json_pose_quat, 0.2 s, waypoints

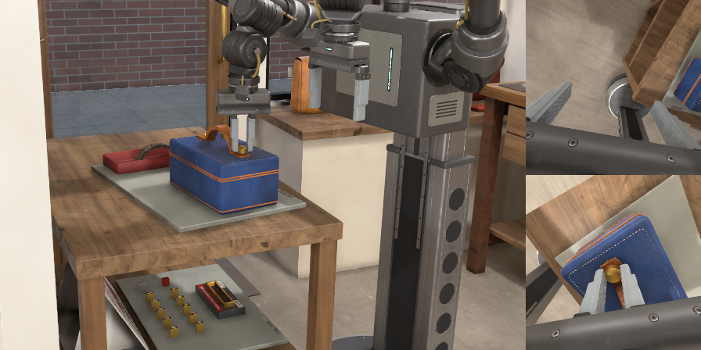R 504 13 150, 0 0 -100, 92 -39 0, 21. L 505 311 292, 0 0 -100, 0 -100 0, 110. Base. Camera 1415 1323 586, -57 -77 -30, -81 59 2
{"right": {"position": [0.504, 0.013, 0.150], "rotation": [0.001, 0.835, 0.550, 0.001], "gripper": 0.021}, "left": {"position": [0.505, 0.311, 0.292], "rotation": [0.000, 1.000, 0.000, 0.000], "gripper": 0.110}, "base": [0.000, 0.000, 0.000]}

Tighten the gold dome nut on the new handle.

{"right": {"rotation": [-0.003, 0.942, 0.336, 0.002], "gripper": 0.013}}
